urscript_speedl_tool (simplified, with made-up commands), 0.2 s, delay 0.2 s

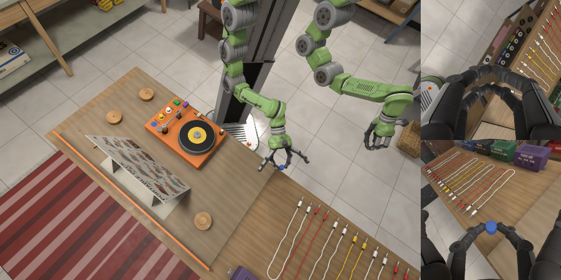R 401 898 312, 25 57 -78, -97 20 -16, 126, tips 18 -98 131, 18 104 128, -18 17 149, -18 -17 150. L 800 841 402, 19 91 -37, -8 -37 -93, 0, tips 19 7 146, 18 -6 146, -18 -6 146, -18 7 146. Base. Camera 1114, 9 90 43, 100 -10 0

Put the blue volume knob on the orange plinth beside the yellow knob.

right: speedl(in_tool([-0.030, -0.061, 0.019, -0.01, 0.01, -0.38]), a=5)
right: rq_move(0)
right: set_thumb([0.000, 0.000, 0.000])
right: set_index([0.000, 0.000, 0.000])
right: set_middle([0.000, 0.000, 0.000])
right: set_ring([0.000, 0.000, 0.000])
left: speedl(in_tool([0.001, 0.000, 0.001, 0.00, 0.00, 0.00]), a=5)
left: rq_move(255)
left: set_thumb([0.000, 0.000, 0.000])
left: set_index([0.000, 0.000, 0.000])
left: set_middle([0.000, 0.000, 0.000])
left: set_ring([0.000, 0.000, 0.000])
set_base([0.000, 0.000, 0.00])
